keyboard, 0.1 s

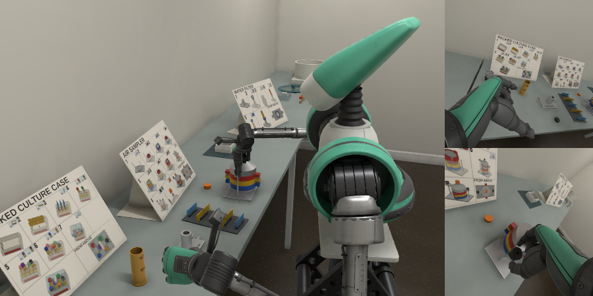R 58 700 1540, 2 100 1, -12 0 99, 25, tips 16 19 124, 15 74 125, 6 43 71, -10 41 62, -22 40 56. L -83 586 810, 15 57 81, 98 1 -18, 68, tips 15 9 124, 15 -103 125, 6 -44 74, -10 -40 66, -21 -39 60. Base. Camera 828, 0 36 93, 100 1 0

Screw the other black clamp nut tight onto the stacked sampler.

R> r1 middle 0 0 1 ring 0 0 1 little 0 0 1 L> x1
